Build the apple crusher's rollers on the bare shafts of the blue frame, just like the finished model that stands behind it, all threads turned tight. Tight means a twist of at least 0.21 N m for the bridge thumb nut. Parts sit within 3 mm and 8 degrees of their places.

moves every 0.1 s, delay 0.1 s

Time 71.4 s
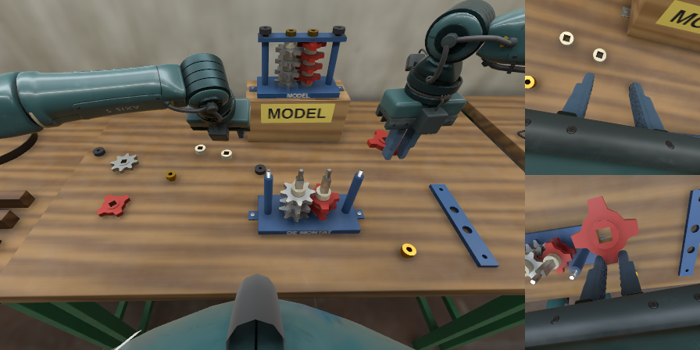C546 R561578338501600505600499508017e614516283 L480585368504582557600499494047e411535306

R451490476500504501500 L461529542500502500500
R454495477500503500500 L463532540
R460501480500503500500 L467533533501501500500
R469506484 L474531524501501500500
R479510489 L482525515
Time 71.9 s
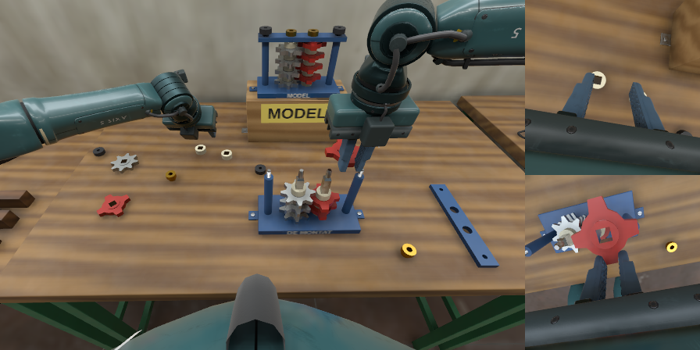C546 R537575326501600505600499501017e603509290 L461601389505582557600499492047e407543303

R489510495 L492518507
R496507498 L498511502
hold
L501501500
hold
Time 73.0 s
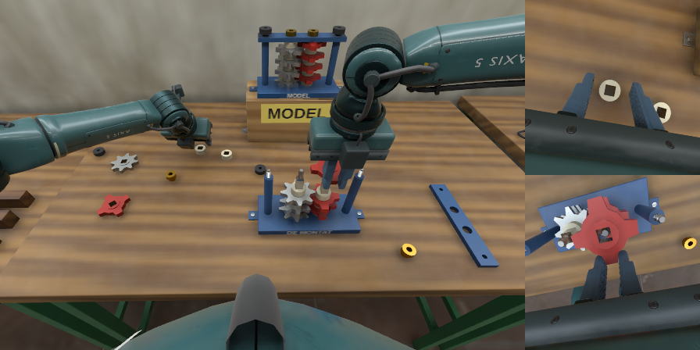C546 R532583324501600505600499500017e599511294 L458611392506582557600499491047e408549303

R500516500 L499513500
R500520500 L499509500
R500524500 L500505500
R500521500
R500514500 L500501500500500500460
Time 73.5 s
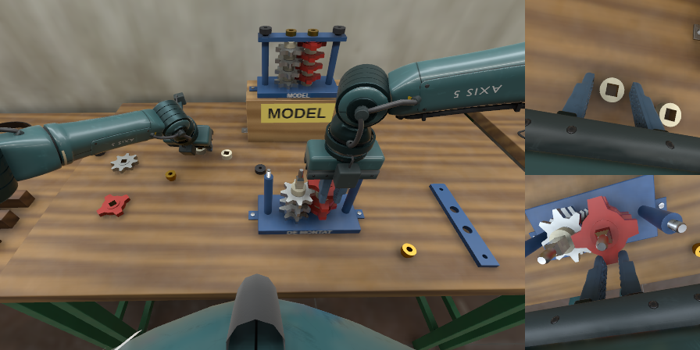C546 R532595324501600504600499500017e598516297 L458616392506582557600499491047e409552303

R500507500 L500500500500500500460
L500500500500500500460
L500500500500500500467
hold
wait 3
R500501500499500500511
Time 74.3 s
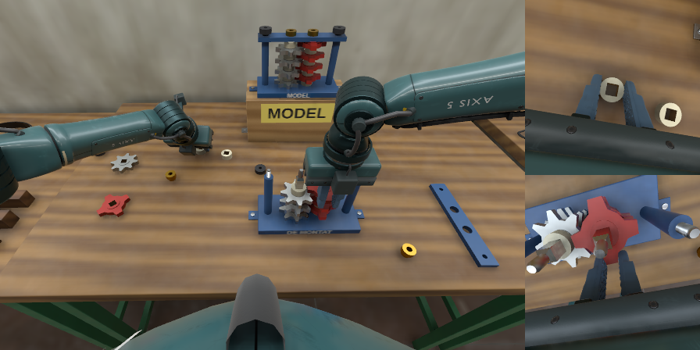C546 R532596324500600505600500500017e598516298 L458616392506582558600499491029e409552303

hold
R500501500500500500500
hold
R500498498 L501497500
R500496494 L502493499
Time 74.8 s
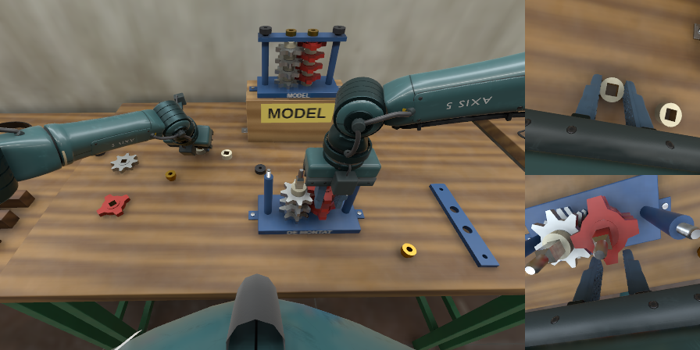C546 R532597324500600505600500500028e598517298 L458616392506582557600499491029e409552303

R503493488 L508486494
R509490483501500500500 L517481487e497486501
R520489484504500500500 L528477480500499500500e501485503
R532491489507500500500 L538475473
R544493497511500500500 L544474468499499500500
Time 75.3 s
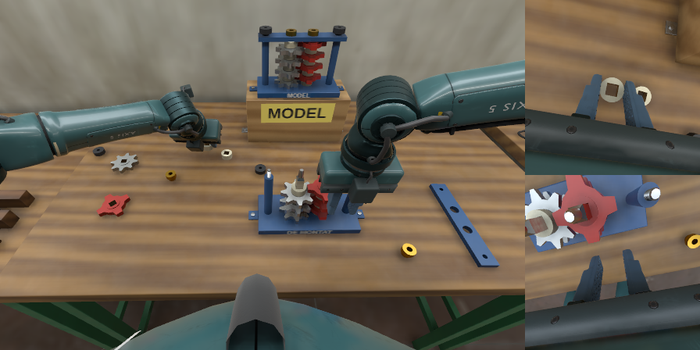C546 R538592317500600509600500500028e604515292 L467607385506581558600499491029e409547304

R554495506516500500500e547512449 L546475466499498500500
R559497514519500500500 L548476465500498500500
R560499519520500500500 L549476465500498500500
R558501523519500499500 L548477465
R554502526518500499500 L548477465499498500500
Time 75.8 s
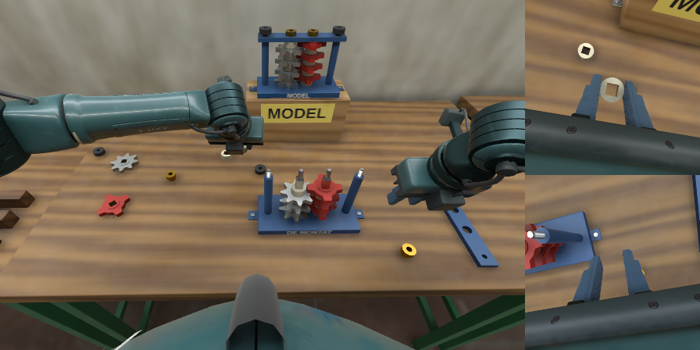C546 R567590323499592540600501500028e627524264 L492593366504582558600499495029e417542308

R547503527514500499500 L548478465500498500500e539485510
R537504526510500500500 L548478465500498501500e543486508
R524503522506501500500e501506494 L548480465e545489506
R511502516e500501504 L547481466500498500500
R504501510501500500500e499500506 L543483468
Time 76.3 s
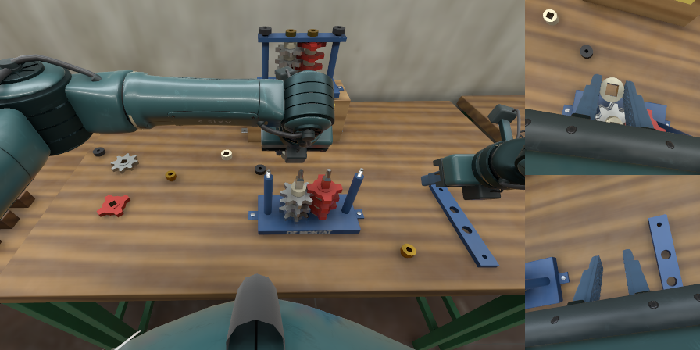C546 R586592336500582557600500500028e633534246 L517581346502582557600500498029e439535312

R501500505e499499503 L536486473
L527493480
L517498488
L509500494
hold
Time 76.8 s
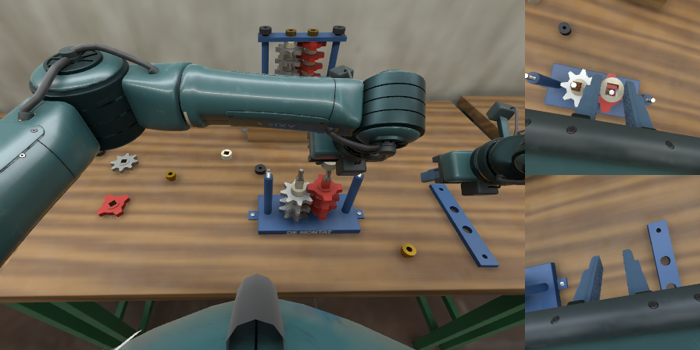C546 R587592337499582558600500500028e633534248 L532576335501582558600500499029e456532310

hold
hold
hold
L500505500500499500500
L500511500
L500514500
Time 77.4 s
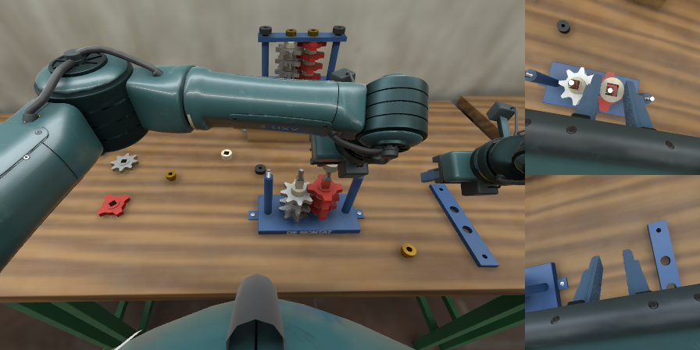C546 R587592337499582558600500500028e633534248 L533578335501582558600499500029e457532310

L500515500
L500515500
L500515500
L500516499
L500516499
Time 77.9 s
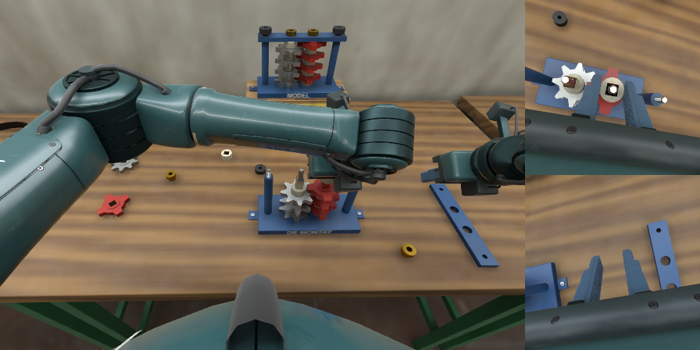C546 R587592337499582558600500500028e633534248 L533586335501582557600499500029e457536310

L500513500
L500509500
hold
L500501500
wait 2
L500501500500500500510
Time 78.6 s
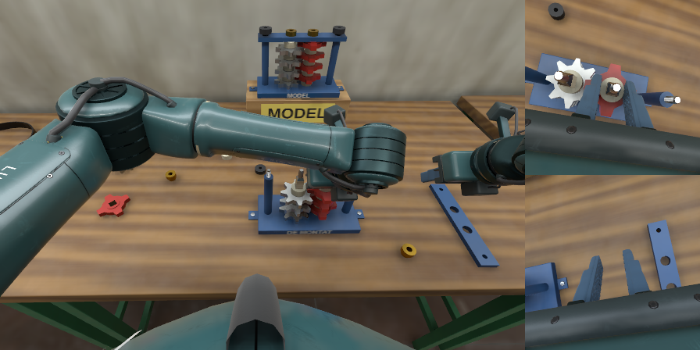C546 R587592337499582558600500500028e633534248 L533591335501582558600499500029e458539310

L500501500500500500509
hold
hold
L500499497
L500497493
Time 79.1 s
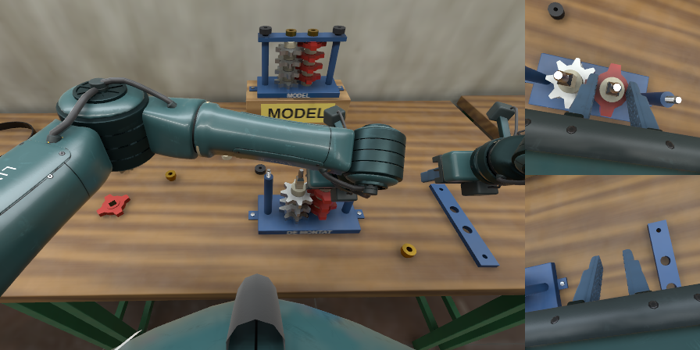C546 R587592337499582558600500500028e633534248 L533591334501582558600499500038e457540310

L499494485
L496492475
L489491470499500500500
L480493473
L467497480499499500532
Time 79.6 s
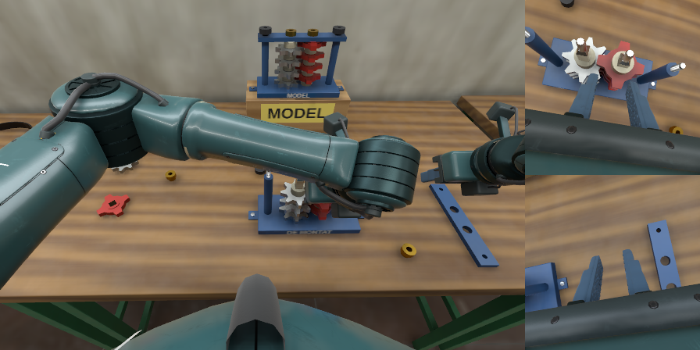C546 R587592338499582558600500500028e633534248 L529587323501582557600499499038e456538311

L453500488
L443503498499499500500
L439507506
L438509512498498501500
L438509516498498501500
